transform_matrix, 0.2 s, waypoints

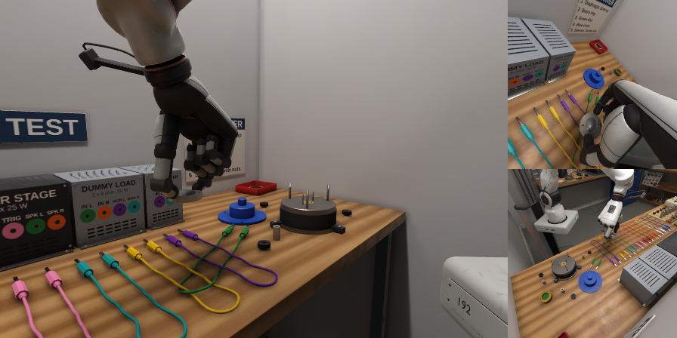R 558 -210 923, 4 12 -99, -37 -92 -12, 31, tips 22 30 158, 23 101 157, 9 64 89, -14 60 80, -32 59 72. Base. Camera 422 260 1038, 4 -99 -14, -100 -4 0
matrix: 0.929 -0.367 0.041 0.558 -0.369 -0.922 0.118 -0.210 -0.006 -0.125 -0.992 0.923; gripper: 0.031; thumb: 0.022 0.030 0.158; index: 0.023 0.101 0.157; middle: 0.009 0.064 0.089; ring: -0.014 0.060 0.080; little: -0.032 0.059 0.072
base: 0.000 0.000 0.000

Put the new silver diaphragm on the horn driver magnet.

matrix: 0.994 -0.105 0.019 0.492 -0.107 -0.987 0.123 -0.303 0.005 -0.125 -0.992 0.933; gripper: 0.015; thumb: 0.023 0.035 0.156; index: 0.024 0.097 0.156; middle: 0.009 0.064 0.090; ring: -0.014 0.061 0.079; little: -0.031 0.059 0.073
